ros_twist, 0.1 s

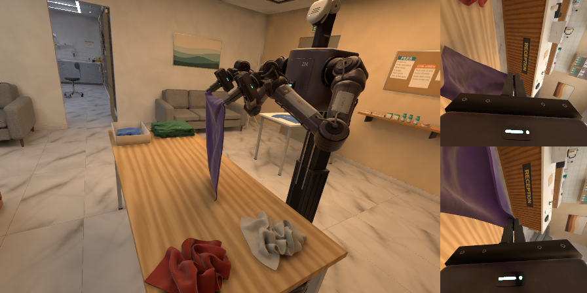R 524 -161 1290, 78 1 -62, 62 1 78, 3. L 521 101 1290, 78 2 -62, 62 1 78, 3. Base. Camera 829 886 1423, -33 -87 -36, -94 31 11

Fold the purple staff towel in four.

right_twist: {linear: {x: 0.127, y: 0.006, z: -0.099}, angular: {x: 0.01, y: 0.03, z: 0.01}}
right_gripper: {position: 0.000}
left_twist: {linear: {x: 0.118, y: 0.002, z: -0.096}, angular: {x: 0.01, y: 0.07, z: -0.04}}
left_gripper: {position: 0.000}
cmd_vel: {linear: {x: 0.000, y: 0.000}, angular: {z: 0.00}}
